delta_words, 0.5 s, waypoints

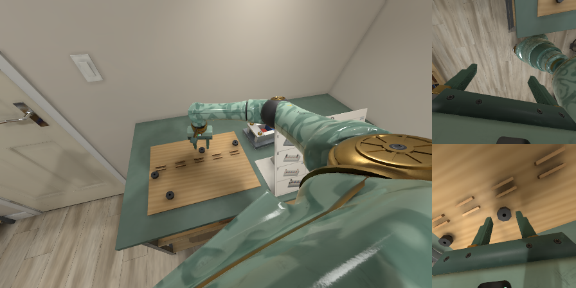R -72 553 470, -1 100 0, -100 -1 -3, 50. L -416 268 -9, 0 100 0, 99 0 -13, 110. Base. Head -37 49. Camera 1465, 0 75 66, 100 0 0

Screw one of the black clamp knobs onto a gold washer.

R down 26 away 1 cw 1 L right 0 B500500500 E500500
